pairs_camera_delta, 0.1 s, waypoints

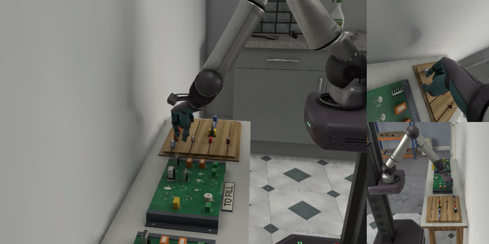R -8 43 1194, -1 91 41, -55 -35 76, 11, tips 15 28 125, 15 66 126, 6 43 74, -10 40 66, -21 39 60. Base. Camera 586, -1 -92 -39

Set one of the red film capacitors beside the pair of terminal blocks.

position x=-2 y=-18 z=+42 rotation rx=+0.0 ry=-11.0 rz=-4.8 grip=+1 thumb thumb_x=+0 thumb_y=+0 thumb_z=+0 index index_x=+0 index_y=+0 index_z=+0 middle middle_x=+0 middle_y=+0 middle_z=+0 ring ring_x=+0 ring_y=+0 ring_z=+0 little little_x=+0 little_y=+0 little_z=+0 | base forward=+0 left=+0 turn_left=+0.0
